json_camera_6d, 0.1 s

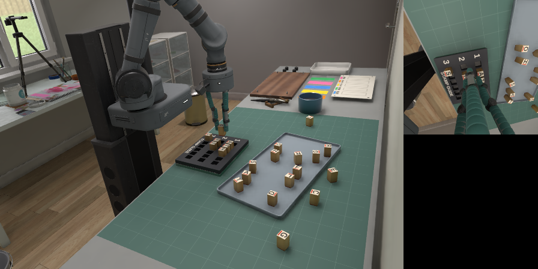R 74 -30 1064, 12 90 42, 99 -11 -5, 24. Base. Camera 546, -11 -89 -44
{"arm": {"position": [0.074, -0.030, 1.064], "rotation": [0.002, -0.426, 0.905, 0.993, -0.109, -0.054], "gripper": 0.024}, "base": [0.000, 0.000, 0.000]}

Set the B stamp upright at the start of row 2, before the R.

{"arm": {"position": [0.068, -0.036, 1.085], "rotation": [0.035, -0.444, 0.895, 0.993, -0.085, -0.080], "gripper": 0.014}, "base": [0.000, 0.000, 0.000]}
